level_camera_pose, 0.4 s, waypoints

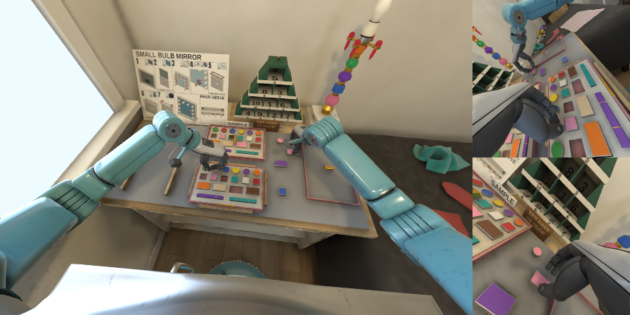R 229 513 424, 0 100 2, 11 -2 99, 29, tips 15 25 125, 21 69 126, 4 69 126. L -76 499 320, -4 100 -6, -96 -6 -28, 20, tips 15 -29 124, 21 -64 125, 4 -64 125. Base. Head 4 54. Camera 1330, 0 81 59, 100 0 0
R557628356500600502511498599029t500500500i500500500m500500500 L481625330496600494404494472020t500500500i500500500m500500500 B500500500 E500500

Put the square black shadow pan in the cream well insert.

R557628356500600503510497599030m500499500 L489628324492599492401493510006t501487497i500508498m500504499 E501499
